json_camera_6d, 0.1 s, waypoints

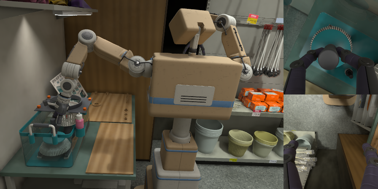R 363 -275 1420, -7 93 36, -100 -5 -6, 126, tips 0 -74 146, 0 74 147. L -439 169 1012, -37 92 15, -53 -34 77, 18, tips 0 16 145, 0 -18 146. Base. Camera 711, 7 -93 -37
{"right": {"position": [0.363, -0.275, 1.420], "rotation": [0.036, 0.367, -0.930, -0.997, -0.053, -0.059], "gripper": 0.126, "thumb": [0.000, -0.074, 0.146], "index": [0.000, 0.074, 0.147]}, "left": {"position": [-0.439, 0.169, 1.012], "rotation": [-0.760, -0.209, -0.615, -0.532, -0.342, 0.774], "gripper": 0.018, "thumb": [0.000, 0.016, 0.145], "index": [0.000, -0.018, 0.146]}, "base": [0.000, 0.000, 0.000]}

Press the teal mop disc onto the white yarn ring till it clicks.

{"right": {"position": [0.363, -0.275, 1.420], "rotation": [0.035, 0.368, -0.929, -0.997, -0.054, -0.059], "gripper": 0.126, "thumb": [0.000, -0.074, 0.146], "index": [0.000, 0.074, 0.147]}, "left": {"position": [-0.441, 0.179, 1.016], "rotation": [-0.760, -0.210, -0.615, -0.533, -0.342, 0.774], "gripper": 0.004, "thumb": [0.000, -0.012, 0.130], "index": [0.000, 0.022, 0.122]}, "base": [0.001, 0.000, 0.000]}
